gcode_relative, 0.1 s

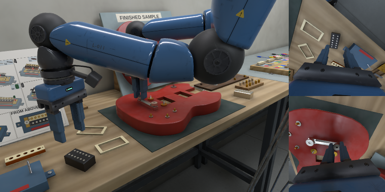R 534 130 80, 0 0 -100, 98 19 0, 21. L 446 451 103, 0 0 -100, -24 97 0, 48. Base. Camera 13 624 340, 67 -66 -35, -71 -70 -5

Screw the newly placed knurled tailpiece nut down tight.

T1 G91 G1 X0.0 Y0.0 Z0.0 A0.0 B-0.1 C-11.8 S11.2
